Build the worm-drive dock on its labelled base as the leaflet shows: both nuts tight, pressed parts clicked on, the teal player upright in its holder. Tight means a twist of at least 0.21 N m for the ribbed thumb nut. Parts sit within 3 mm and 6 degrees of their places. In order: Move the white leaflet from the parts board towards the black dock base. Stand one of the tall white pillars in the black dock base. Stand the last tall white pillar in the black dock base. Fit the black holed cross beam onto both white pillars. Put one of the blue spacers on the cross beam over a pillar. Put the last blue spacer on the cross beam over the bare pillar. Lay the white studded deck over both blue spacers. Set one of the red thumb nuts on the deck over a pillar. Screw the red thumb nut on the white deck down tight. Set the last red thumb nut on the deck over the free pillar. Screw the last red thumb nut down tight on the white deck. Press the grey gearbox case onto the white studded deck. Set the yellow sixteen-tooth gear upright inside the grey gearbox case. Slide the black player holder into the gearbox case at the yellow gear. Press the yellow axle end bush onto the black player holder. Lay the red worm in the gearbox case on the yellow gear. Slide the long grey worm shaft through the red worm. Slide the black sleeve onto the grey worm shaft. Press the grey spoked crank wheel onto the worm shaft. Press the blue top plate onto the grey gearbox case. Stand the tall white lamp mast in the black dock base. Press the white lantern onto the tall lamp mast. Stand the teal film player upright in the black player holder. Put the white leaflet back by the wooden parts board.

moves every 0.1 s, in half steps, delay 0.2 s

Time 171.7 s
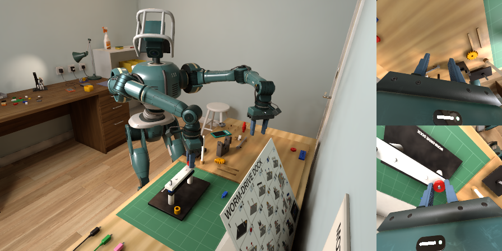C525 R506632443500600500482500598030e439561475 L584618486500600501403500476046e577566560

hold
hold
R499500502500458500500
R500500500500416500500
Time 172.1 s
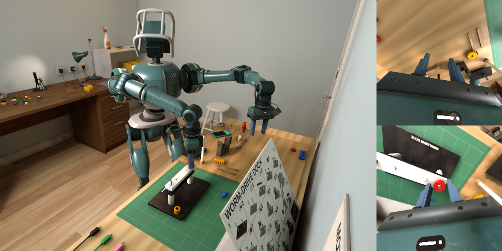C525 R506632443500600500492500600038e439561475 L584618486500600501403500476046e577566560

R500500500500402500500
R500502500500402500500
R500502500500402500500
R500500500500402500500
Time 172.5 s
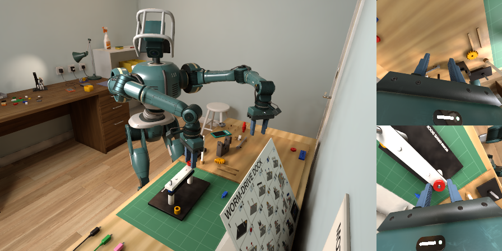C525 R506632443500600500445500584038e438563474 L584618486500600501403500476046e577566560

R500500500500402500500
R500500500497408501500
R500500500498442499500
R500500500500480500500
